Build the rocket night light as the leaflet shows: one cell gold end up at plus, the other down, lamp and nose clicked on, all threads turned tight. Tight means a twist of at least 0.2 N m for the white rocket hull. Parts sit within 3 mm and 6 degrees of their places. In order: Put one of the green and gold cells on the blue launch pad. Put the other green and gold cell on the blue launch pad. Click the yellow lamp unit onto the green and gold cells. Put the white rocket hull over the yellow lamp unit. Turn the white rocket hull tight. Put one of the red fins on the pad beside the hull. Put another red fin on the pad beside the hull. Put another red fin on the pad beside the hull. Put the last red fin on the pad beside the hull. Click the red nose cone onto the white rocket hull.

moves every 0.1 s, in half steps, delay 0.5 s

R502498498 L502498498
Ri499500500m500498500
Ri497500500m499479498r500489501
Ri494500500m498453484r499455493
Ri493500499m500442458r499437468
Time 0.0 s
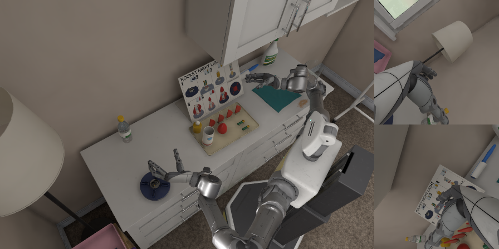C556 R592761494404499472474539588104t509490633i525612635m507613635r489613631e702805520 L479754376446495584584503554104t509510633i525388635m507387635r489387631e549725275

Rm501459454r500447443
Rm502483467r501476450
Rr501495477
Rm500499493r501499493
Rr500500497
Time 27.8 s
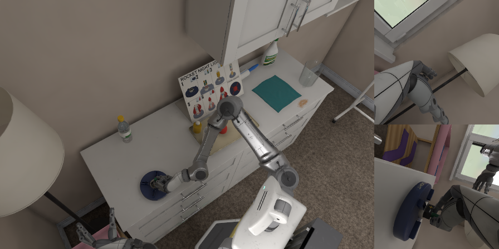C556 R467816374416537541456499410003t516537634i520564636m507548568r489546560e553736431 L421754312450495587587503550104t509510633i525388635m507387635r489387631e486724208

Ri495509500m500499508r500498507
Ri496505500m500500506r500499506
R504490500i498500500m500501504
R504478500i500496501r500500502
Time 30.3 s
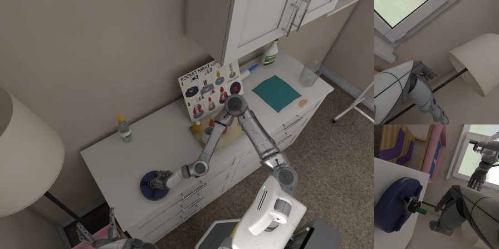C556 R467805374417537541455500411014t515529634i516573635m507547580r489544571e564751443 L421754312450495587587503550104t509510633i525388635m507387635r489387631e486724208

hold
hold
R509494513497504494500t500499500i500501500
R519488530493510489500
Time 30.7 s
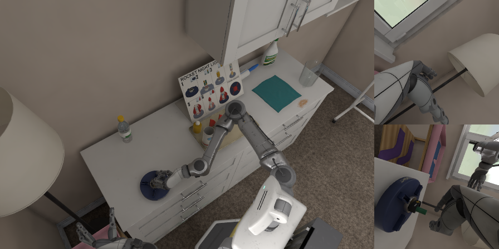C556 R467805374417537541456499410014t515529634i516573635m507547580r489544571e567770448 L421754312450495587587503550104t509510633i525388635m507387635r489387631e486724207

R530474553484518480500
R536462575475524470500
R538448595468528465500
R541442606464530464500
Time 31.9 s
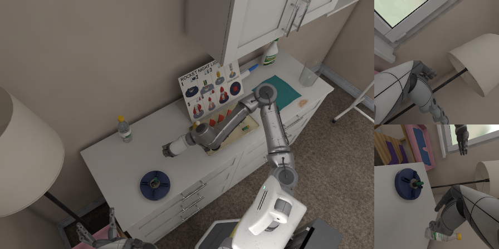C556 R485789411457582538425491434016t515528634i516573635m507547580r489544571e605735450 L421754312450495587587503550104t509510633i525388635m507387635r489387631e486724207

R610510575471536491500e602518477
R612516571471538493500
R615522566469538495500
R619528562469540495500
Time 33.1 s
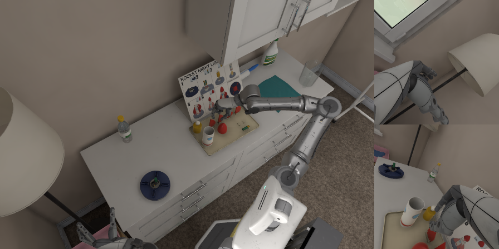C556 R553794458480597487404483522016t515528634i516573635m507547580r489544571e672745430 L421754312451495587587503550104t509510633i525388635m507387635r489387631e486724207

R609562525463544516500e542532443
R593562521468542517500e533532452
R568552515475532515500
R541536508485522510500
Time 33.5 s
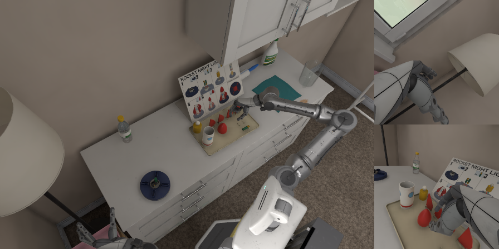C556 R575803465470591471415488551016t515528634i516573635m507547580r489544571e684751419 L421754312451495587587503550104t509510633i525388635m507387635r489387631e486724207

R518518502494510505500
hold
hold
R500498498
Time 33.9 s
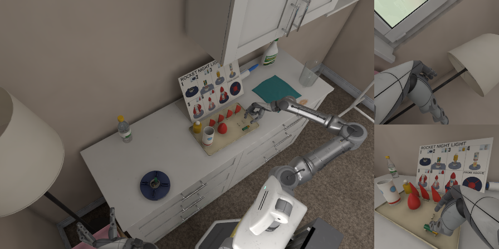C556 R597816470449576460436497577016t515528634i516573635m507547580r489544571e694758406 L421754312451495587587503550104t509510633i525388635m507387635r489387631e486724207

hold
hold
hold
hold
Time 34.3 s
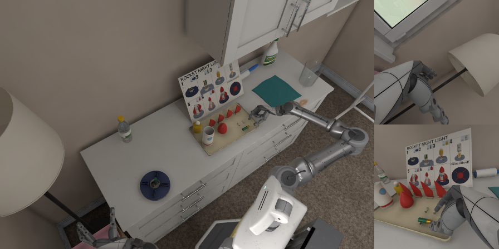C556 R602821472441570461444500583016t515528634i516573635m507547580r489544571e696761403 L421754312450495587587503550104t509510633i525388635m507387635r489387631e486725207

R500498496
hold
R500498498
hold
R498502496
R491508493
R485518488500502500500
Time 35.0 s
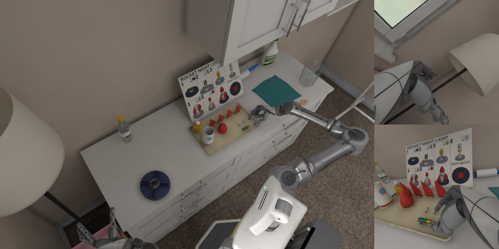C556 R602821471441571461444500583016t515528634i516573635m507547580r489544571e696761403 L421754312450495587587503550104t509510633i525388635m507387635r489387631e486725208

R478526482
R476528482
R480522484500500500500
R485516488t500502501i500497500
R491510491t501503501i500495500
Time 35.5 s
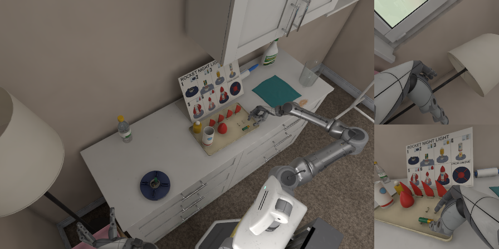C556 R601822471441571461444500583016t515528634i516573635m507547580r489544571e695760404 L421754312450495587587503550104t509510633i525388635m507387635r489387631e486725207

R495504494t501504500
Rt501505500i500495500
Rt501505500i500495500
Ri501495500
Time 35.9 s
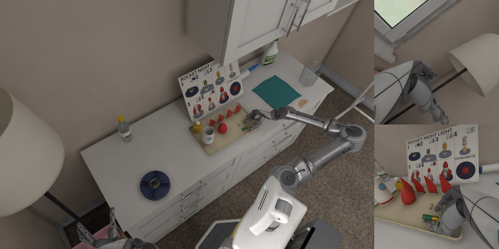C556 R596828467441571461445500583016t515528634i516573635m507547580r489544571e693759407 L421754312450495587587503550104t509510633i525388635m507387635r489387631e486725208

Rt501504500i501495500
Rt501505500i501495500
Rt500500499i500495500
Rt501506498i501495498
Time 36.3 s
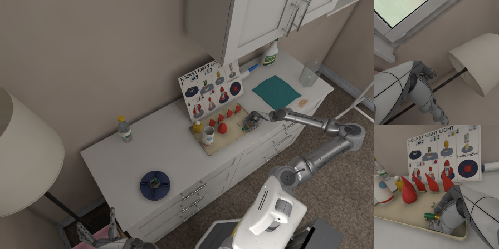C556 R595829467441571461445500583009t516532634i516568636m507547580r489544571e693758407 L421754312450495587587503550104t509510633i525388635m507387635r489387631e486725207

R500496500t501516495i502486494m500500498r500500497
R502488500t503525491i504478490m500500496
R502478498t503526490i504477490r500500497
R502470496t503526490i505476489m500500497r500500497
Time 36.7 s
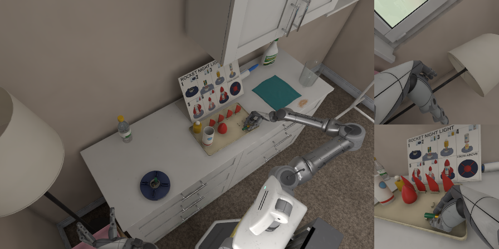C556 R595829467441571461445500583003t516536635i517563636m507547580r489544571e693758407 L421754312450495587587503550104t509510633i525388635m507387635r489387631e486725207

R500468498t502525490i504476489m500500497r500500497
R500474500t503525490m500500497r500500497
R500484500t502525490m500500497r500501497
R500492498t502524490m500500497r500501497
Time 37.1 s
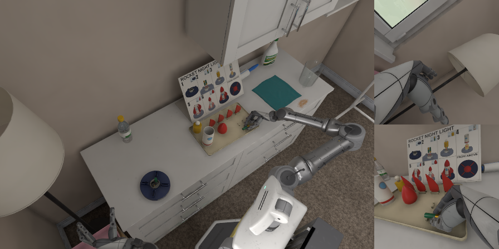C556 R595828467441571461445500583001t516537634i517561635m507548578r489544569e693758407 L421754312450495587587503550104t509510633i525388635m507387635r489387631e486725207

Rt502524490m500500497r500501497
Rt502524491m500500497r500501497
Rt502524491m500500497
R496492496502496498500t502524491m500501498r500501498
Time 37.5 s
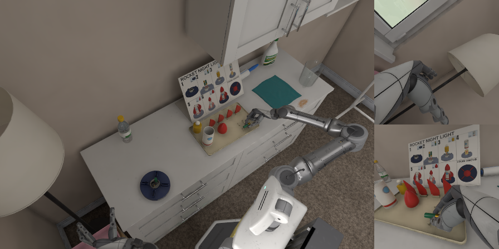C556 R595822467441571461445500583000t516538634i518561635m507548574r489544566e694757405 L421754312450495587587503550104t509510633i525388635m507387635r489387631e486725207

R487478491504490496500t502524491r500501499
R468460483509480491500t502524490
R449442473516466484500t502524490
R432432467524456481500t503524490
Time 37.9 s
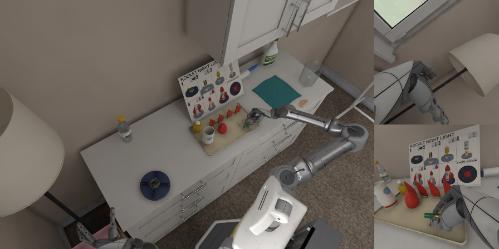C556 R595822467441571461445500583000t517538634i518561635m507548570r489545562e694756405 L421754312450495587587503550104t509510633i525388635m507387635r489387631e486725207

R426430463528452483500t503524491
R424434464533450485500t503524491
R424438462535448486500t503524491
R421442460533448491500t503524491
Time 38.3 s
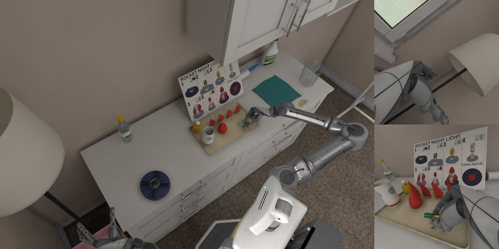C556 R592818465447574459439499579001t516538634i518561635m507549568r489546560e693755407 L421754312450495587587503550104t509510633i525388635m507387635r489387631e486725207

R421446456533448493500t503524491
R419450454534446496500t503524490
R418454450532446501500t503524490
R416460446532446503500t503524490
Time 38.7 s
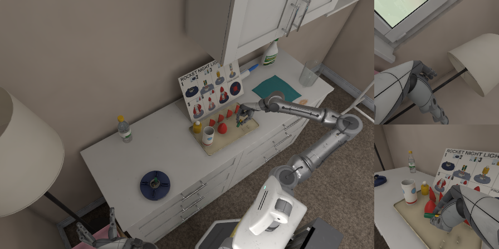C556 R577804458472588462415496553001t517538634i518561635m507549568r489546560e686750416 L421754312450495587587503550104t509510633i525388635m507387635r489387631e486725208

R416464442531446505500t503524491
R413470439529446507500t503524491e416464541
R413476435527446509500t503524491e411462535
R410482431527444511500t503524491e407464532
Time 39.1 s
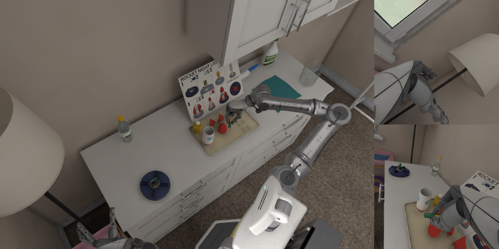C556 R561793450490597479401493514001t516538634i518561635m507549568r489546560e673745429 L421754312450495587587503550104t509510633i525388635m507387635r489387631e486724208

R410490427524444514500t503524491e403470530
R408494423522444518500t503524490e398478527
R409502421520444518500t503524490e396486525
R411510421518446520500t503524490e394494521
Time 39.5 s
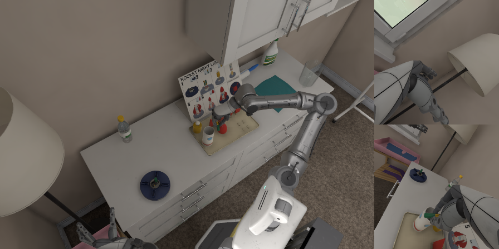C556 R542786439492600499404492472001t517538634i518561635m507549568r489546560e657738439 L421754312450495587587503550104t509510633i525388635m507387635r489387631e486724208

R411514419514446523500t503524491e393502517
R413516419512448523500t503524491e391514515
R415520418510450523500t503524491e391526513
R415522420507450525500t503524491e391538511
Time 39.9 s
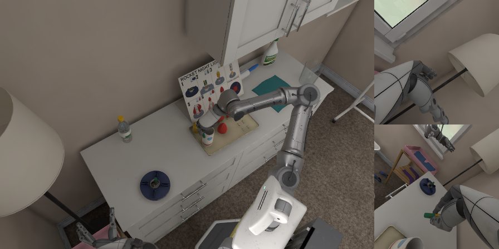C556 R522783424480597513425493434001t516538634i518561635m507549568r489546560e636731445 L421754312450495587587503550104t509510633i525388635m507387635r489387631e486724208

R415524420505450526500t504524491e388550508
R417528420501450526500t504524490e388566504
R419532422499452526500e387580498
R424538427497454524500e395592493
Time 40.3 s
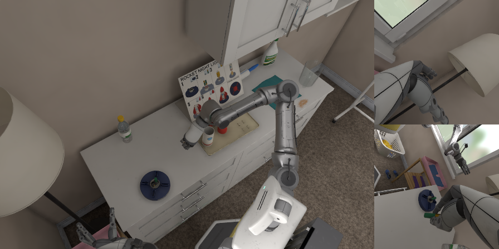C556 R499786405459590512462495408001t517538634i519561635m507549568r489546560e606732449 L421754312450495587587503550104t509510633i525388635m507387635r489387631e486724208

R431542437496458523500e402596486
R447544453494468519500e426586486
R465542471495478513500e448572487
R484538486497488508500e473548493
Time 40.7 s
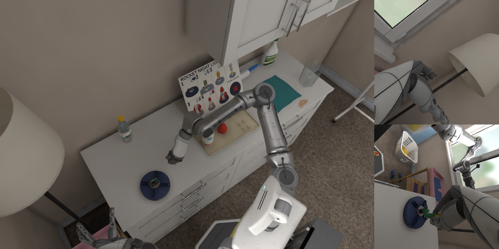C556 R482791389444583499495496400001t517538634i519561635m507549568r489546560e588740450 L421754312450495587587503550104t509510633i525388635m507387635r489387631e486724208

R495534494e488534497
R502526500
R504518502
R504510500
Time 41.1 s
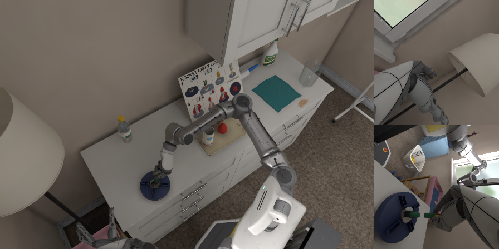C556 R465800373435572477528495404001t517538634i519562635m507549568r489546560e566761446 L420754312450495587587503550104t509510633i525388635m507387635r489387631e486724208

R502502500
hold
hold
hold
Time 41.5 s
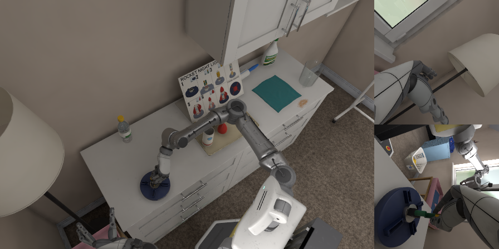C556 R464807372434570474532495405001t517538634i519562635m507549568r489546560e565765446 L421754312450495587587503550104t509510633i525388635m507387635r489387631e486724208

hold
hold
R504498502
hold
R504498502
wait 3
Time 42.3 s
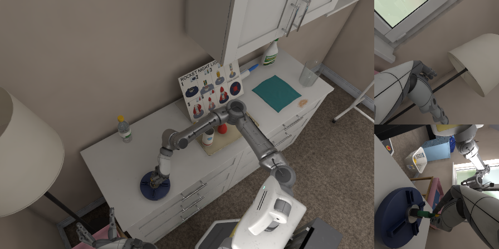C556 R464808372434570474532495405001t517538634i519562635m507549568r489546560e565766446 L421754312450495587587503550104t509510633i525388635m507387635r489387631e486724208

R502500500
R502502500502500498500
R504506500
R504506500
R504508500
R502510500
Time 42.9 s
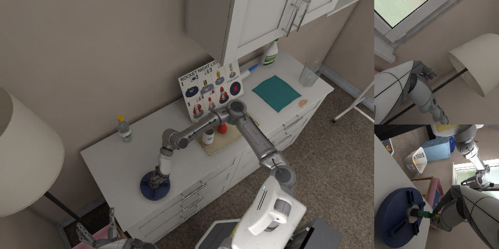C556 R464808372434570474532495405001t517538634i519562635m507549568r489546560e565766446 L421754312450495587587503550104t509510633i525388635m507387635r489387631e486724208

R502510500
R502510500
R504510500
R504510500
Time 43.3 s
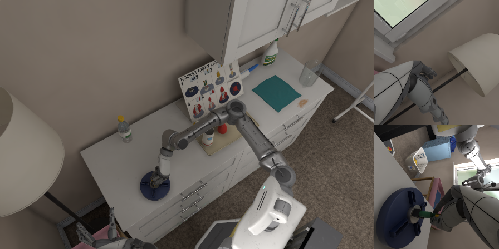C556 R464810372435571475532495405001t517538634i519562635m507549568r489546560e564767446 L421754312450495587587503550104t509510633i525388635m507387635r489387631e486724208

R504508500
R502508500e498502498
R502510502
R502508502
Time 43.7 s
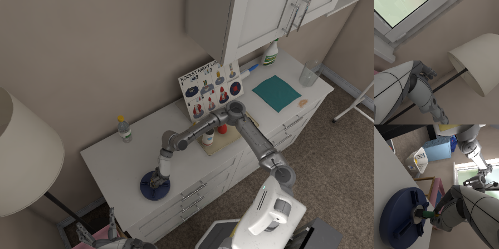C556 R464812372435571474532495405001t517538634i519562635m507549568r489546560e564768446 L421754312450495587587503550104t509510633i525388635m507387635r489387631e486724208

R504506500
R504504500
R502506500
hold
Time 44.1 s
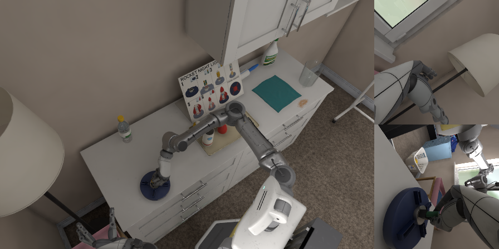C556 R464815372435571474532495405001t517538634i519562635m507549568r489546560e564769446 L421754312450495587587503550104t509510633i525388635m507387635r489387631e486724208

R502498500
hold
hold
hold
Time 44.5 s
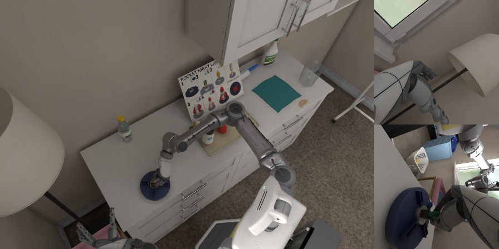C556 R464816372435571474532495405001t517538634i518561635m507549568r489546560e564770446 L421754312450495587587503550104t509510633i525388635m507387635r489387631e486724208

hold
hold
R504500500500502500500t503513496i501486495
R504500500500506500500t500501500i500499500
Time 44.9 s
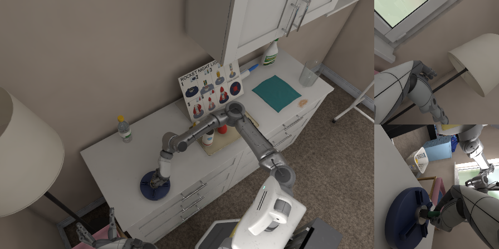C556 R464816372435571474532495405001t517538634i518561635m507549568r489546560e564770446 L420754312450495587587503550104t509510633i525388635m507387635r489387631e486724208

Rt500499500i500501500
hold
R502498500t500500499i500500499
Rt500500499i500501500
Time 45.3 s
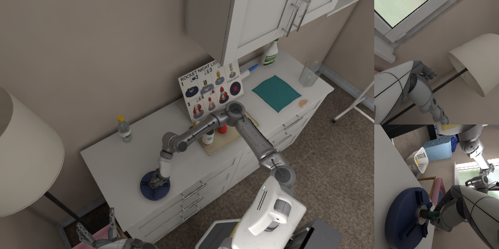C556 R464816372435571475531495405001t517538634i518561635m507549568r489546560e564770446 L421754312450495587587503550104t509510633i525388635m507387635r489387631e486724208

Rt499496500i500504500
Rt498492500i499509500m500498504r500498505
Rt499493501m500499504
Rt500497500i499505500m500499508r500499507
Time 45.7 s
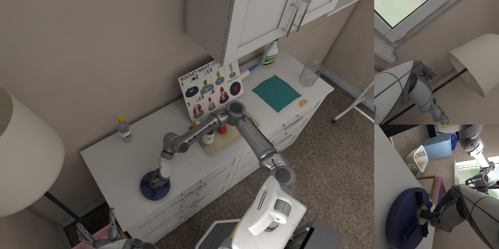C556 R464816372434572476529495404004t516536634i518564636m507549568r489546560e565769446 L421754312450495587587503550104t509510633i525388635m507387635r489387631e486724208

R502496500i499501500m500500507r500499506
R502488500m500500506r500499505
R502476500r500499503
R504462500m499500502r500500502
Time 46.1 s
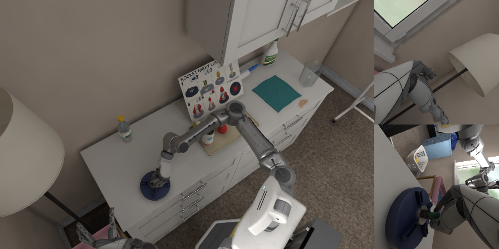C556 R464816372434571476529495404012t515530634i518570635m507547570r489545563e565769446 L421754312450495587587503550104t509510633i525388635m507387635r489387631e486724208

R504452500
R504456500e500478498
R502468502m500500501e500482498
R502484502
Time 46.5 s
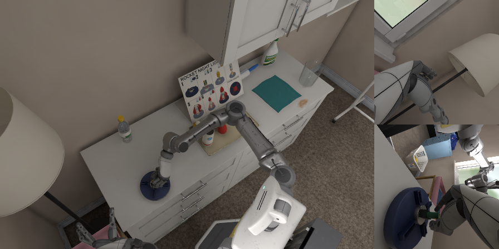C556 R464814372434571476529495404014t515529634i516573635m507547578r489543570e565769446 L421754312450495587587503550104t509510633i525388635m507387635r489387631e486724208

hold
hold
hold
hold
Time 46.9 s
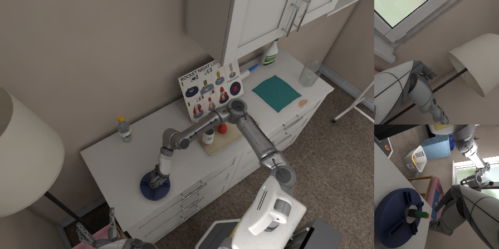C556 R464805372434571476529495404014t515529634i516573635m506547579r489544571e565764446 L421754312450495587587503550104t509510633i525388635m507387635r489387631e486724208

Rt499496501i500506501m500500504
Rt497484502i500516502m499504522
Rt495471501i503529501m498527545
Rt495468499i506529499m499551549
Rt496476497i506521498m501559530
Ri506511498m502537509
Ri504505499m502519500
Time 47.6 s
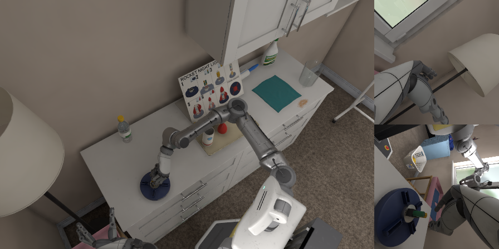C556 R464804372434571476529495404018t515527634i516576636m507546583r489544571e565763446 L421754312450495587587503550104t509510633i525388635m507387635r489387631e486724208

hold
Rm500504500
R504498502t501504501i500499501m500498500
R513492513500506496500t501508501i500495501m500493500
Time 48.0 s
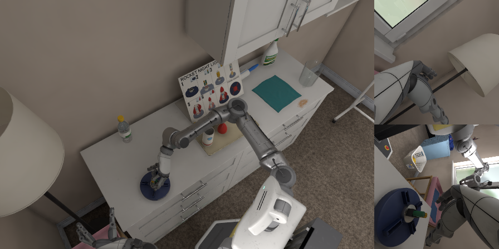C556 R464804372434571476529495404089t509495634i522608636m505593635r489544571e565763446 L421754312450495587587503550104t509510633i525388635m507387635r489387631e486724208

R527482527501516492500t502511501i500492500m500490500
R549468549504528483500t502511500i500490500m500489500e558434516
R565458568504536477500t502510500i500490500m500489500e578416516
R573454581503542474500t502510500i500490500m500489500e590418513
